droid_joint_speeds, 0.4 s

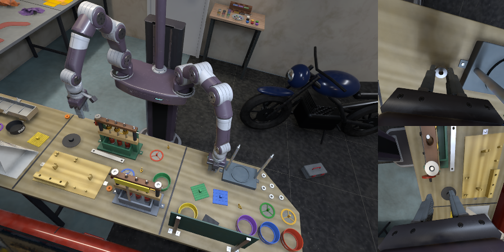R joints 10 6 27 109 -1 38 74, 382 -259 251, 0 0 -100, 99 11 0, 40. L joints 44 52 25 84 1 19 -42, 353 459 36, -1 0 -100, -5 100 0, 29. Torso joints 717. Base. Camera 1014 337 1132, -64 -6 -77, -25 96 13

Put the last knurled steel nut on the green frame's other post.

[0.00, 0.00, 0.00, 0.00, 0.00, 0.00, 0.01, 0.58, -0.33, -0.60, 0.09, 0.56, -0.06, 0.06, 1.02, 1.00, 0.000, 0.000, 0.000, 0.000]
